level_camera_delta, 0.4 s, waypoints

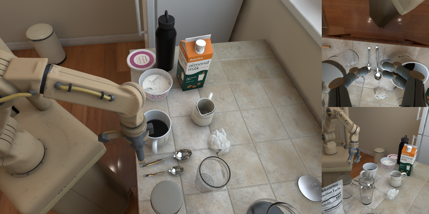R -55 541 203, 2 100 -8, -25 9 96, 25, tips 0 -20 108, 10 19 109, -10 19 109. Camera 680, 1 84 54, 100 -1 0

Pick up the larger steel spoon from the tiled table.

R500596500500500500501t500500500i500500500m500500500
